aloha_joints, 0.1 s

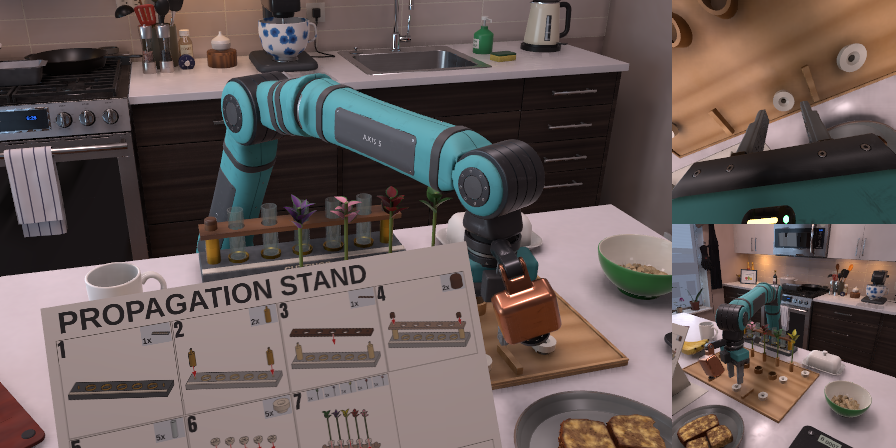R joints -28 21 71 0 88 34, 771 384 67, 0 0 -100, 10 99 0, 46. Camera 1488 79 582, -90 14 -42, 15 99 -1
[-0.497, 0.363, 1.235, -0.003, 1.538, 0.600, 0.41]

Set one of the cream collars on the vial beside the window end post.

[-0.497, 0.360, 1.262, -0.003, 1.516, 0.600, 0.41]
